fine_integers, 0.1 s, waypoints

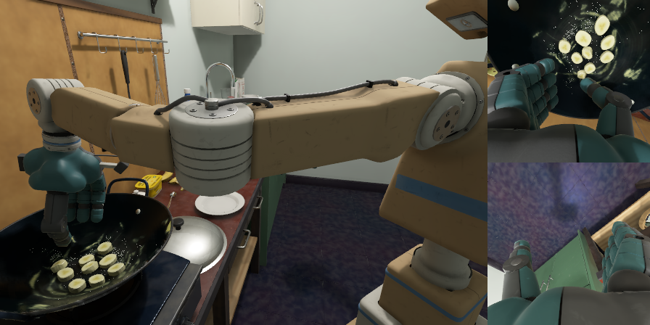R 661 -242 846, 0 0 -100, 0 100 0, 156, tips 0 -96 181, 43 93 184, 14 93 184, -14 93 184, -43 93 184. L 406 798 984, 12 14 -98, -94 33 -7, 49, tips 0 38 180, 43 -37 184, 14 -37 184, -14 -37 184, -43 -37 184. Camera -201 728 1317, 79 -48 -37, -52 -86 0
66067,-24209,84578,13,-31390,53,15640,0,-9583,18063,4273,9287,18367,1424,9287,18367,-1425,9287,18367,-4273,9287,18367,40605,79842,98367,-17201,24019,664,4908,0,3802,18037,4273,-3687,18355,1424,-3686,18355,-1424,-3686,18355,-4273,-3687,18355

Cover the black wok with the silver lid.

66079,-24265,84564,10,-31404,30,15640,0,-9581,18064,4273,9284,18368,1425,9284,18368,-1424,9284,18368,-4273,9284,18368,42891,76455,101660,-15826,24953,376,5187,0,3941,18020,4273,-3642,18335,1424,-3642,18335,-1424,-3642,18336,-4273,-3757,18352
